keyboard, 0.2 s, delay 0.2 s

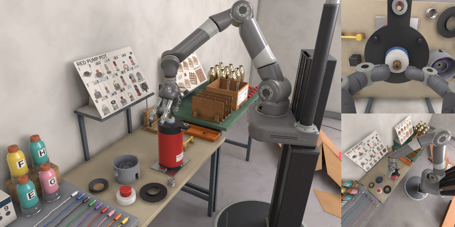R -7 620 1310, -1 100 -2, -55 -2 -83, 22, tips 0 -25 157, 30 122 160, 0 21 160, -30 125 157. Base. Camera 930, 0 42 91, 100 1 0

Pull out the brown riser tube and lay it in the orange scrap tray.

-
